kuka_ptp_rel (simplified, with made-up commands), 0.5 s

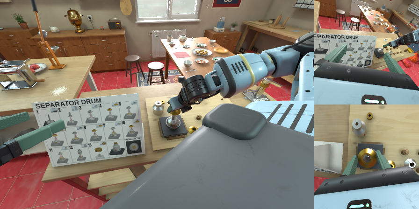R joints -20 106 19 138 -125 61 82, 394 -371 164, 45 -10 -89, -22 -98 0, 55. L joints 87 52 -56 138 65 -50 -141, 415 55 376, 49 -79 -38, -82 -57 12, 110. Torso joints 480. Base. Head -38 44. Camera 126 -51 585, 57 -44 -69, -62 -79 0

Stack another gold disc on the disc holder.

R: PTP_REL {A1 -11.57, A2 3.04, A3 1.30, A4 -2.53, A5 -9.90, A6 -4.99, A7 7.60}
R: GRIP(45.0)
